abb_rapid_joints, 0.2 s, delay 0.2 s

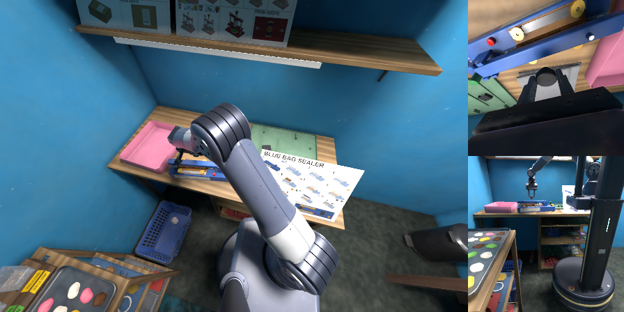R joints -59 57 69 -22 44 66, 413 478 941, 33 4 -94, -13 99 0, 41. Torso joints 591. Base. Head 14 56. Camera 10 173 1605, 54 13 -83, 24 -97 0
MoveAbsJ [-59.1,56.6,68.9,-22.2,44.2,66.4], vmax, fine, tool0;
g_MoveTo 40.7;
Set_torso [591.4];
Set_base [0.0,0.0,0.0];
Set_head [14.1,56.0];

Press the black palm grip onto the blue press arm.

MoveAbsJ [-66.0,61.0,57.6,-20.4,51.7,68.6], vmax, fine, tool0;
g_MoveTo 31.0;
